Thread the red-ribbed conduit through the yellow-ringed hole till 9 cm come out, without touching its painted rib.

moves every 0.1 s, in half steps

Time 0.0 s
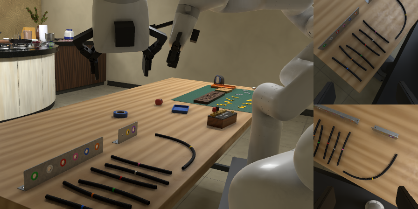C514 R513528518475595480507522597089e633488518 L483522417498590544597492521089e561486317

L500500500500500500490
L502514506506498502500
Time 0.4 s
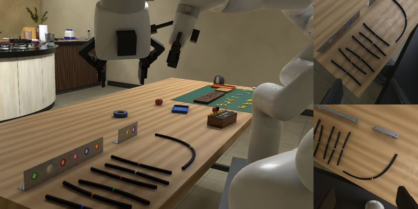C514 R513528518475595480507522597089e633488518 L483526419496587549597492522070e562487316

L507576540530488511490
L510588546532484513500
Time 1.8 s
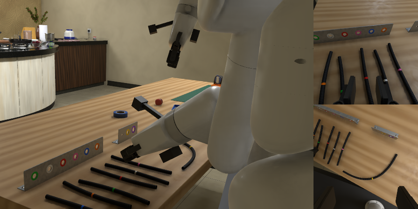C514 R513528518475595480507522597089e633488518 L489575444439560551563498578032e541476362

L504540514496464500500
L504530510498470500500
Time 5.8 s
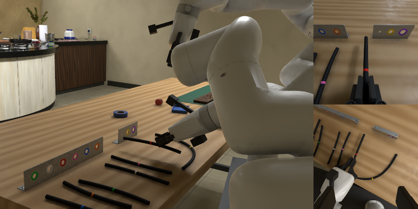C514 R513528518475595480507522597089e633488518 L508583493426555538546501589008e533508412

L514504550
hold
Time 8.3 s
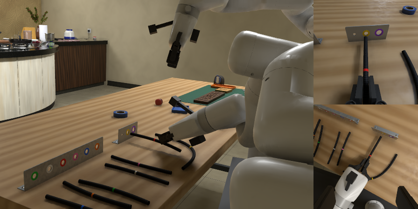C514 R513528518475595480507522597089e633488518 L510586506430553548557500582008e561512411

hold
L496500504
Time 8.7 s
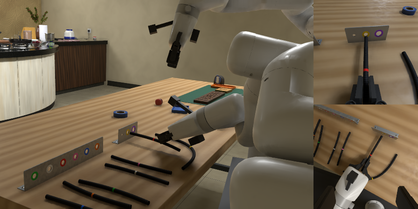C514 R513528518475595480507522597089e633488518 L510586507430553548557500582008e561513412

L490500506
L490498508
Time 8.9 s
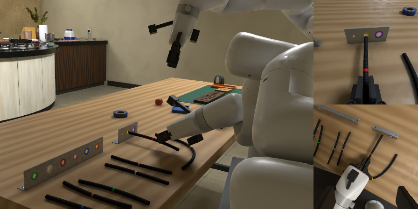C514 R513528518475595480507522597089e633488518 L509585507430553548557500582008e560513412

L488500508
L486500508
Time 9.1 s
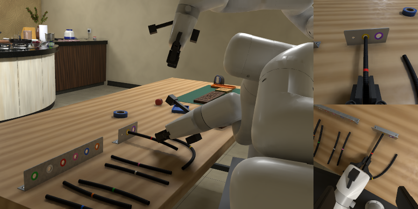C514 R513528518475595480507522597089e633488518 L508585508430553548557500582008e560513412

L484502509
L490500506
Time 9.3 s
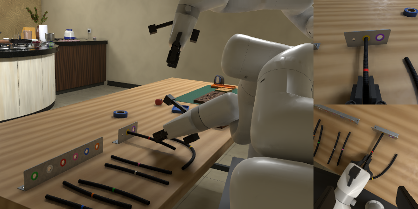C514 R513528518475595480507522597089e633488518 L506585509430553548557500582008e559514413

L498500504
hold
hold
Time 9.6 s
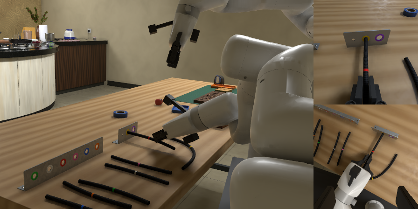C514 R513528518475595480507522597089e633488518 L506585509430553548557500582008e559514413

hold
L484500511
L469500521
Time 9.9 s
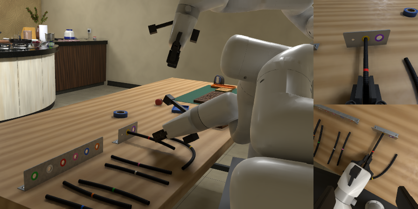C514 R513528518475595480507522597089e633488518 L505585510430553548557500582008e558515414

L455500528
L459500527
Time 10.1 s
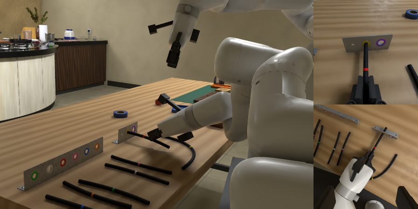C514 R513528518475595480507522597089e633488518 L501585512430553548557500582008e555517416

L461500529
L459500527
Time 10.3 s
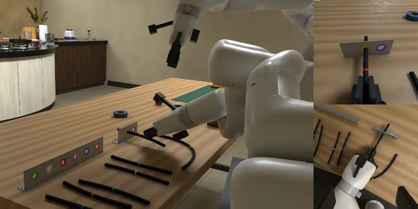C514 R513528518475595480507522597089e633488518 L497586515430553548557500582008e552519417

L457500530
L461500529
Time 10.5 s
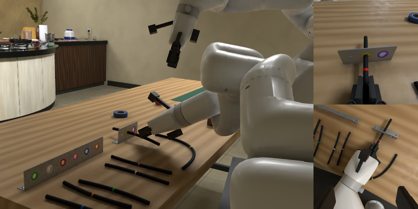C514 R513528518475595480507522597089e633488518 L494585517430553548557500582008e549522419

L465502525
L471500519
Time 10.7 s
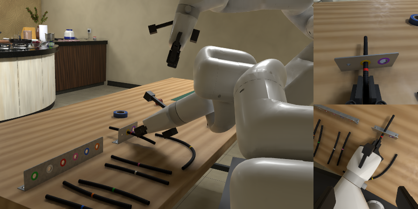C514 R513528518475595480507522597089e633488518 L489586521430553548557500582008e546526421

L484500511
hold
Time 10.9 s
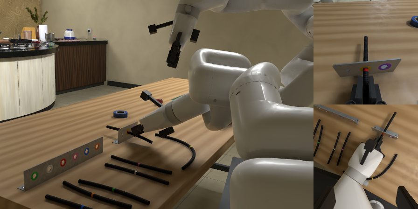C514 R513528518475595480507522597089e633488518 L487586522430553548557500582008e544527421

L500500502
hold
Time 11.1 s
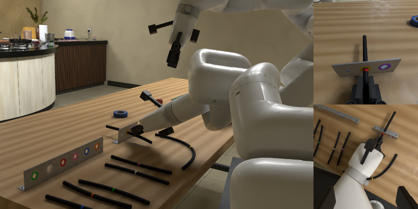C514 R513528518475595480507522597089e633488518 L487586522430553548557500582008e544528421

hold
hold
hold
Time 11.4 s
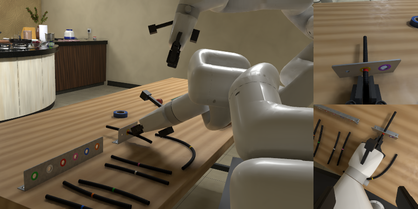C514 R513528518475595480507522597089e633488518 L487586522430553548557500582008e544528421

L500500500500500500524
hold
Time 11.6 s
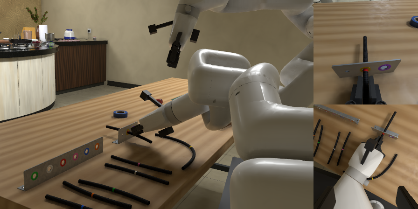C514 R513528518475595480507522597089e633488518 L487586522430553548557500582009e544528421

hold
hold
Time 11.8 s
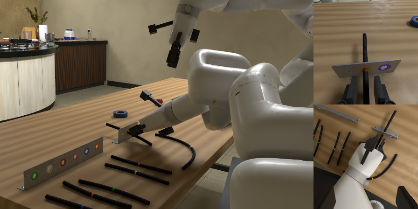C514 R513528518475595480507522597089e633488518 L487586522430553548557500582032e544528421

L502496496
L509472486
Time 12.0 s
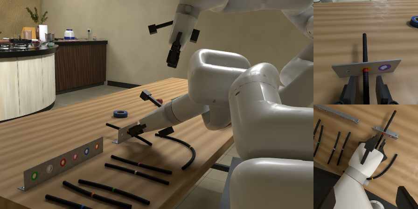C514 R513529518475595480507522597089e633488518 L487586522430553548557500582032e544527421

L517444471500500500538e521434473
L518424455e527410459
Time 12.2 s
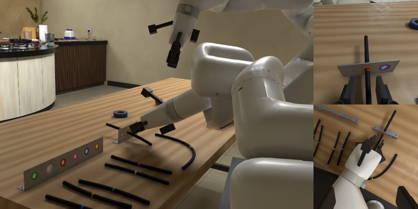C514 R513529518475595480507522597089e633488518 L489580520430552549557500582033e546521419

L516428441500500500540
L506438440500498500540
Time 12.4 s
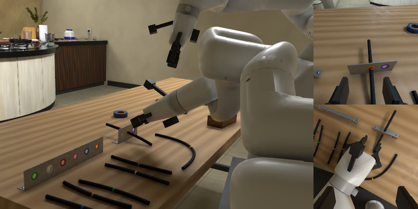C514 R513529518475595480507522597089e633488518 L490573514430552549557500582063e549512414

L506452450500500500526
L503476470
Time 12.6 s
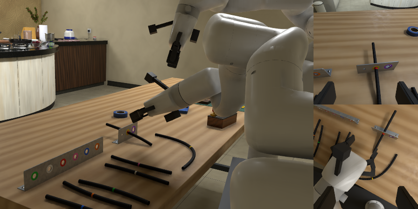C514 R513528518475595480507522597089e633488518 L491568509430552549557500582089e550505409

hold
hold
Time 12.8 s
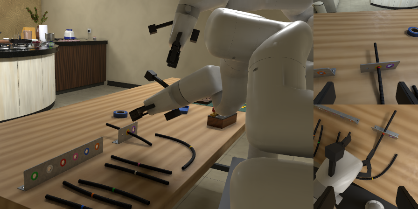C514 R513528518475595480507522597089e633488518 L491567508430552549557500582089e550503408

hold
L500500500
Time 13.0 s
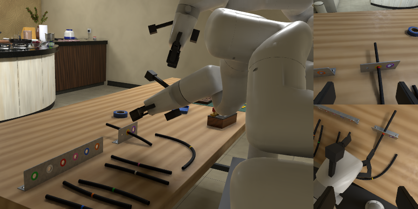C514 R513528518475595480507522597089e633488518 L491567508430552549557500582089e550503408

hold
hold
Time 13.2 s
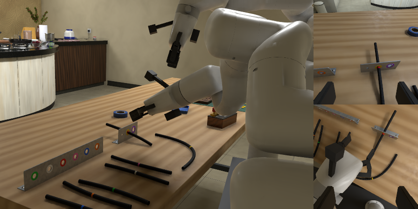C514 R513528518475595480507522597089e633488518 L491567508430552549557500582089e550503408

hold
hold
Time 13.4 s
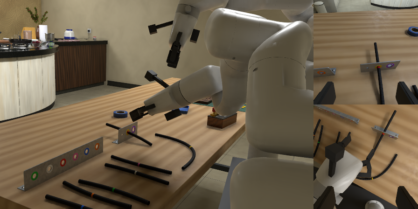C514 R513528518475595480507522597089e633488518 L491567508430552549557500582089e550503408

hold
hold
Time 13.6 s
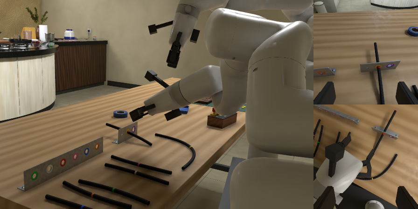C514 R513528518475595480507522597089e633488518 L491567508430552549557500582089e550503408

done
